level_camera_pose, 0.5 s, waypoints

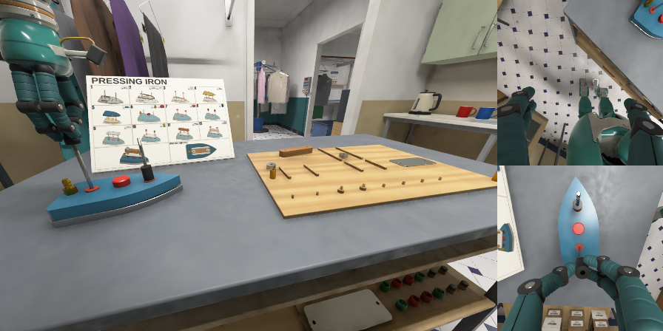R -311 56 288, 1 100 -4, 37 -4 -93, 9, tips 0 -13 144, 12 13 146, -12 13 146. L -277 -98 -71, 0 100 0, 62 0 78, 126, tips 0 75 145, 12 -74 147, -12 -74 147. Base. Head -52 23. Camera 210, 0 39 92, 100 0 0
R422514322501600496537496407009t500500500i500500500m500500500 L431476232500600500562500578126t500500500i500500500m500500500 B500500500 E500500

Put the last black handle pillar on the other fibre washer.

R422516322500600495538495407000t500504498i500497499m500495498 E501500
